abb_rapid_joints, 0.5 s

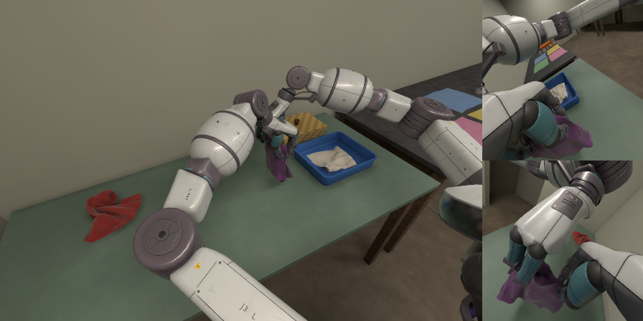R joints 131 41 -80 81 115 -75 -40, 832 -132 227, 0 0 -100, 17 98 0, 2, tips 24 48 152, 31 70 154, 6 71 153. L joints 132 24 -82 86 117 -72 -38, 737 -109 227, 0 0 -100, 16 99 0, 0, tips 24 -52 150, 31 -71 154, 6 -71 153. Torso joints 280. Base. Camera 263 376 773, 64 -41 -65, -57 -82 -5
T_ROB_R: MoveAbsJ [130.7,41.0,-79.6,80.7,114.6,-74.8,-40.3], vmax, fine, tool0;
T_ROB_R: g_MoveTo 1.9;
T_ROB_R: Set_thumb [23.5,47.9,151.5];
T_ROB_R: Set_index [30.8,69.7,154.2];
T_ROB_R: Set_middle [5.8,70.7,153.1];
T_ROB_L: MoveAbsJ [132.3,23.5,-81.6,85.5,117.1,-71.7,-37.9], vmax, fine, tool0;
T_ROB_L: g_MoveTo 0.0;
T_ROB_L: Set_thumb [23.7,-51.6,150.1];
T_ROB_L: Set_index [30.7,-71.4,153.7];
T_ROB_L: Set_middle [5.9,-70.7,152.8];
Set_torso [280.0];
Set_base [0.0,0.0,0.0];

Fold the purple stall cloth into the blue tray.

T_ROB_R: MoveAbsJ [130.7,40.9,-79.6,80.6,114.6,-74.8,-40.3], vmax, fine, tool0;
T_ROB_R: g_MoveTo 0.0;
T_ROB_R: Set_thumb [24.2,66.0,144.5];
T_ROB_R: Set_index [29.7,54.9,148.2];
T_ROB_R: Set_middle [6.1,65.7,150.9];
T_ROB_L: MoveAbsJ [132.3,23.6,-81.6,85.5,117.1,-71.7,-38.0], vmax, fine, tool0;
T_ROB_L: Set_thumb [24.3,-64.6,145.0];
T_ROB_L: Set_index [29.8,-58.4,148.6];
T_ROB_L: Set_middle [6.1,-67.0,151.0];
Set_base [-10.1,-77.5,0.1];
